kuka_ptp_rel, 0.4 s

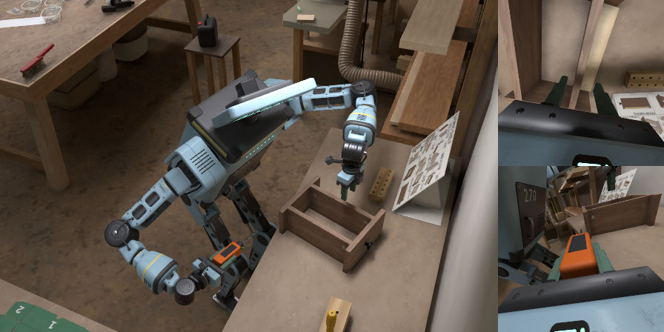R joints -12 58 21 110 146 -83 79, 281 -326 892, 0 100 -7, 100 0 1, 42. L joints 133 34 -101 106 101 -84 70, 482 133 969, 1 0 -100, 0 100 0, 50. Torso joints 398. Base. Camera 1096 -1038 2312, -51 53 -68, 75 66 -5

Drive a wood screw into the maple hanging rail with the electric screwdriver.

R: PTP_REL {A1 0.18, A2 0.00, A3 -0.39, A4 -0.24, A5 -0.08, A6 -0.02, A7 -0.14}
R: GRIP(32.2)
L: PTP_REL {A1 -3.52, A2 0.65, A3 -3.75, A4 5.42, A5 -5.29, A6 5.17, A7 4.75}
SET_torso({t1 1.3})
